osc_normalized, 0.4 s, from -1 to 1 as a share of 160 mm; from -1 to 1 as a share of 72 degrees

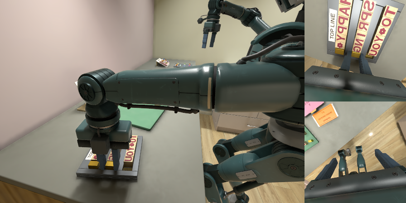R 393 -136 277, 0 0 -100, 0 -100 0, 110. L 305 646 32, 0 1 -100, -79 -62 0, 23. Base. Camera 61 784 338, 57 -70 -43, -77 -64 3

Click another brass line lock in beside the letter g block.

[0.000, 0.000, 0.000, 0.000, 0.000, 0.000, -1.00, -0.005, -0.002, -0.075, 0.000, 0.000, 0.000, 0.78, 0.000, 0.000, 0.000]
